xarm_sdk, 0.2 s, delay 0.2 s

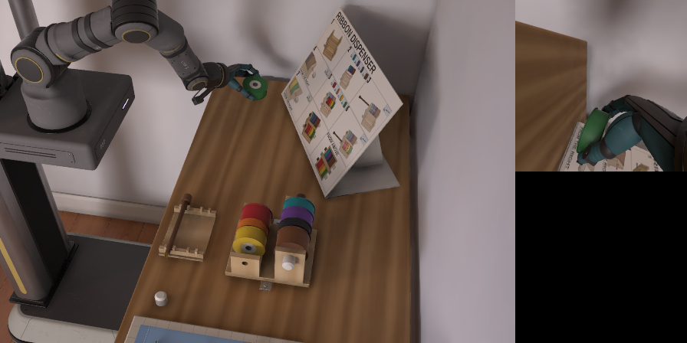R 471 304 54, 75 14 -64, -6 99 14, 62, tips 13 2 106, 18 77 106, 4 77 105. Base. Camera 721 -986 1024, -13 70 -70, 98 18 0
arm.set_servo_cartesian([470.7, 303.7, 54.1, 167.8, 48.9, 174.5])
arm.set_gripper_position(658)
arm.move_thumb(13.1, 2.2, 105.8)
arm.move_index(17.9, 77.2, 106.0)
arm.move_middle(3.7, 77.3, 105.1)
base.move(0.0, 0.0, 0.0)

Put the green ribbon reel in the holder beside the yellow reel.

arm.set_servo_cartesian([466.0, 198.2, 103.2, 155.2, 35.7, 155.4])
arm.set_gripper_position(506)
arm.move_thumb(15.9, 46.1, 96.7)
arm.move_index(17.2, 47.7, 102.3)
arm.move_middle(4.1, 62.4, 103.5)
base.move(-0.2, 0.0, 0.0)
